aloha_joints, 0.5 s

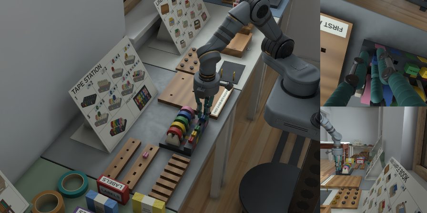R joints 33 -92 30 105 -14 53 -18, 380 222 62, 0 0 -100, -88 47 0, 19. Torso joints 668. Base. Camera -14 1418 1232, 33 -67 -67, -90 -44 -1
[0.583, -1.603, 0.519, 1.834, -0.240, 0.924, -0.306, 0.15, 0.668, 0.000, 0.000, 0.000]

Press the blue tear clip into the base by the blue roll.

[0.516, -1.555, 0.475, 1.774, -0.278, 1.050, -0.325, 0.07, 0.668, 0.000, 0.000, 0.000]
